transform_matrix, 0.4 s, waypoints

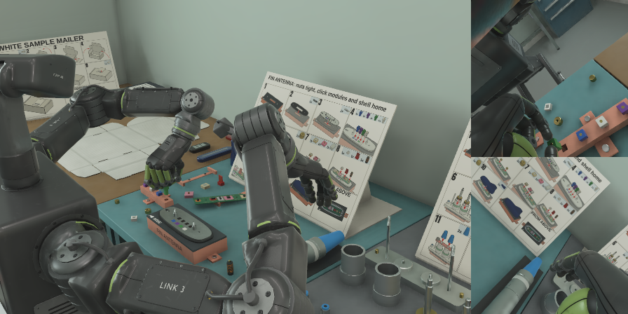R 410 -274 152, 0 1 -100, 98 18 1, 96, tips 15 -12 123, 21 106 124, 4 106 125, -13 107 122, -28 104 102. L 374 157 48, 0 0 -100, 100 2 0, 1, tips 18 -34 106, 19 -56 108, 6 -43 64, -10 -41 57, -22 -41 52. Base. Camera -173 -929 641, 53 75 -40, 80 -59 -6
right matrix: -0.178 0.984 0.004 0.410 0.984 0.178 0.008 -0.274 0.007 0.005 -1.000 0.152; gripper: 0.096; thumb: 0.015 -0.012 0.123; index: 0.021 0.106 0.124; middle: 0.004 0.106 0.125; ring: -0.013 0.107 0.122; little: -0.028 0.104 0.102
left matrix: -0.017 1.000 -0.002 0.374 1.000 0.017 -0.003 0.157 -0.003 -0.002 -1.000 0.048; gripper: 0.001; thumb: 0.018 -0.034 0.106; index: 0.019 -0.056 0.108; middle: 0.006 -0.043 0.064; ring: -0.010 -0.041 0.057; little: -0.022 -0.041 0.052
base: 0.000 0.000 0.000

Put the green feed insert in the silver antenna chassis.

right matrix: -0.178 0.984 0.004 0.410 0.984 0.178 0.007 -0.274 0.007 0.005 -1.000 0.152
left matrix: -0.170 0.985 -0.006 0.374 0.985 0.170 0.002 0.155 0.003 -0.006 -1.000 0.063; gripper: 0.000; thumb: 0.018 -0.038 0.104; index: 0.020 -0.051 0.105; middle: 0.006 -0.044 0.063; ring: -0.011 -0.043 0.056; little: -0.022 -0.042 0.051
